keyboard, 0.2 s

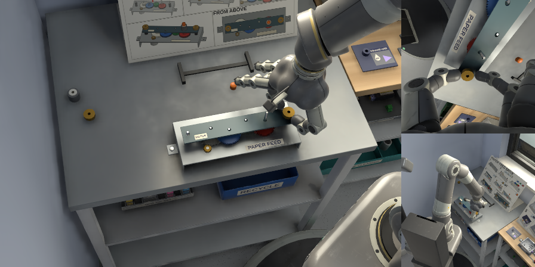R 218 941 574, -3 100 4, -64 -5 76, 27, tips 0 -27 158, 30 121 160, 0 24 160, -30 123 159. Base. Camera 1004, 3 87 49, 100 -4 0

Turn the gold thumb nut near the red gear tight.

> q15 x10 thumb 0 5 -1 index 0 -1 0 middle 0 -5 -1
